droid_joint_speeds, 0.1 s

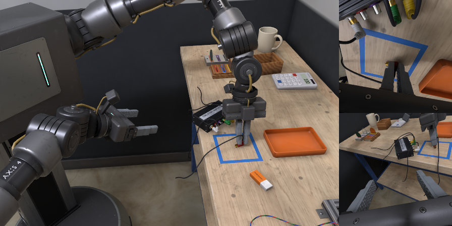R joints 79 4 -90 122 -29 -39 -82, 353 211 97, 15 89 -43, 99 -17 0, 83. L joints -56 133 33 98 -39 17 97, 567 394 23, 20 -20 -96, 68 73 -1, 8. Torso joints 612. Camera 835 -200 602, -54 58 -61, 75 66 -3

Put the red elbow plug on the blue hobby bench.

[0.00, 0.00, 0.00, 0.00, 0.00, 0.00, 0.00, 0.24, 0.01, -0.03, 0.00, 0.03, 0.02, -0.04, 0.00, 0.73, 0.000]
